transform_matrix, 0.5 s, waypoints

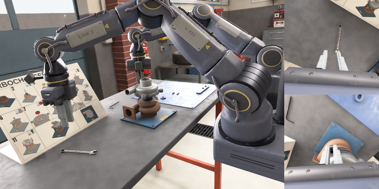R 543 61 137, 0 1 -100, -78 -63 0, 8. L 509 480 138, 0 -1 -100, 43 -90 1, 22. Base. Camera -55 775 394, 61 -73 -32, -78 -61 -10
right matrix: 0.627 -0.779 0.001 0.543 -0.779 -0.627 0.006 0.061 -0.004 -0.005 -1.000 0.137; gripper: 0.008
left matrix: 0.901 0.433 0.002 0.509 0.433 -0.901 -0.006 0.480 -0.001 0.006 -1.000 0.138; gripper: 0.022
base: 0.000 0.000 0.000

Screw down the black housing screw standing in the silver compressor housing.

right matrix: 0.929 -0.369 -0.003 0.545 -0.369 -0.929 0.004 0.064 -0.005 -0.003 -1.000 0.137; gripper: 0.013
left matrix: 0.901 0.433 0.002 0.509 0.433 -0.901 -0.005 0.480 -0.001 0.005 -1.000 0.138
